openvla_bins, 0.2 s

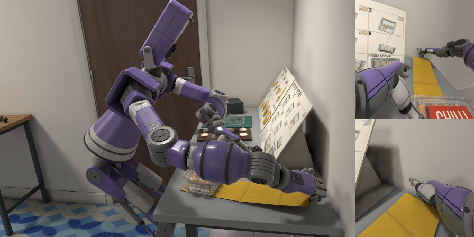R 364 227 891, 25 65 72, 97 -15 -19, 0, tips 64 96 80, 23 80 105, 5 84 111, -13 79 106. L 182 152 1050, -16 89 -43, -96 -4 28, 96, tips 17 37 105, 21 -129 107, 4 -130 108, -13 -131 105. Base. Camera 545, -9 -95 -30

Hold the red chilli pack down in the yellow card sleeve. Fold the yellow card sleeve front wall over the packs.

126 114 128 133 147 141 0 128 128 128 128 128 128 128 128 128 128 128 128 128 128 128 128 128 128 255 129 127 128 128 128 128 128 128 128 128 128 128 128 128 128
